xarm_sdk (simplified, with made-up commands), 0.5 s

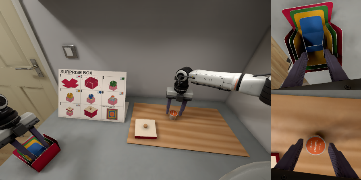R 455 -490 56, 0 0 -100, -67 -74 0, 65. L 578 194 57, -19 -15 -97, 61 -79 0, 45. Base. Camera 147 -44 550, 72 -41 -56, -50 -87 0
right.set_servo_cartesian([455.1, -489.9, 55.5, -179.8, -0.2, -42.0])
right.set_gripper_position(430)
left.set_servo_cartesian([578.1, 194.4, 57.3, 179.7, 14.1, 37.8])
left.set_gripper_position(296)
base.move(0.0, 0.0, 0.0)

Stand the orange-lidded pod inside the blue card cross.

right.set_gripper_position(398)
left.set_gripper_position(309)
base.move(0.1, 0.0, 0.0)
